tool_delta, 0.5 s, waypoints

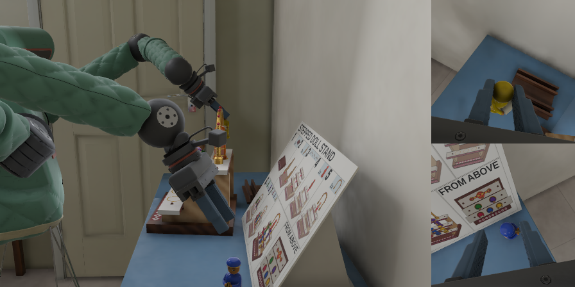R 13 302 709, 54 83 -13, -24 0 -97, 44. L 25 214 1392, 69 69 22, 31 0 -95, 25. Camera 468, 0 22 98, 100 1 0

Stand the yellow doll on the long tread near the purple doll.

R500500500 L409581399451499547494
